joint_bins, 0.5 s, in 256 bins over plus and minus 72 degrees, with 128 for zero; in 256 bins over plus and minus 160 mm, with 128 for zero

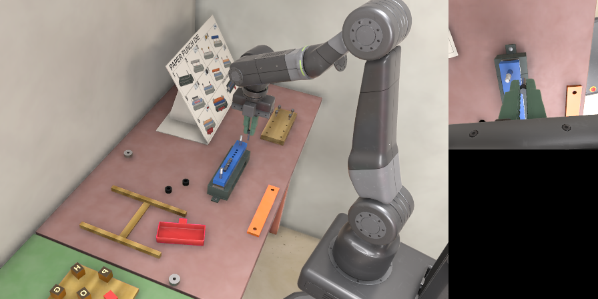R joints 5 26 93 0 61 -108, 486 -102 130, 0 -1 -100, -97 -23 0, 8. Torso joints 383. Base. Camera 18 801 908, 40 -65 -65, -82 -57 7

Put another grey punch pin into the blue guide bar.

112 131 132 128 122 144 0 128 128 128 128
